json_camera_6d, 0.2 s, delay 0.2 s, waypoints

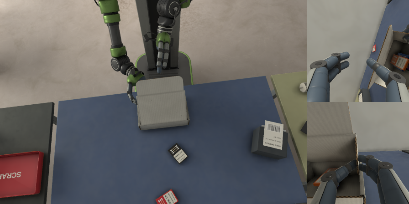R -70 -7 982, 11 90 -43, -99 12 -1, 0, tips 0 -8 145, 12 7 146, -12 7 146. L 28 -140 847, -10 96 -27, -13 25 96, 38, tips 0 28 146, 12 -27 146, -12 -27 147. Base. Camera 1016, -8 -37 -92
{"right": {"position": [-0.070, -0.007, 0.982], "rotation": [-0.043, -0.424, -0.904, -0.993, 0.120, -0.009], "gripper": 0.000, "thumb": [0.000, -0.008, 0.145], "index": [0.012, 0.007, 0.146], "middle": [-0.012, 0.007, 0.146]}, "left": {"position": [0.028, -0.140, 0.847], "rotation": [-0.986, -0.134, -0.097, -0.129, 0.253, 0.959], "gripper": 0.038, "thumb": [0.000, 0.028, 0.146], "index": [0.012, -0.027, 0.146], "middle": [-0.012, -0.027, 0.147]}, "base": [0.000, 0.000, 0.000]}

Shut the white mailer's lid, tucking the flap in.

{"right": {"position": [-0.070, -0.007, 0.983], "rotation": [-0.043, -0.425, -0.904, -0.993, 0.120, -0.009], "gripper": 0.000, "thumb": [0.000, 0.006, 0.138], "index": [0.012, -0.007, 0.139], "middle": [-0.012, -0.004, 0.141]}, "left": {"position": [0.009, -0.110, 0.842], "rotation": [-0.997, -0.042, 0.069, 0.054, 0.277, 0.959], "gripper": 0.038, "thumb": [0.000, 0.028, 0.146], "index": [0.012, -0.027, 0.146], "middle": [-0.012, -0.027, 0.146]}, "base": [0.000, 0.000, 0.000]}
